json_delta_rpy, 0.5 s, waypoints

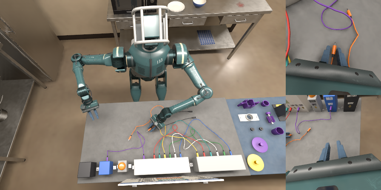R 412 -413 171, 61 19 -77, 29 -96 0, 22. L 481 -21 16, 34 -56 -76, -85 -53 1, 22. Base. Camera 753 -72 1159, -45 1 -89, 6 100 -2

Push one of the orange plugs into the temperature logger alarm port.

{"right": {"position": {"x": 0.8, "y": -0.7, "z": -0.1}}, "left": {"rotation": {"roll": 0.0, "pitch": 0.0, "yaw": -0.4}, "grip": 0.00}}
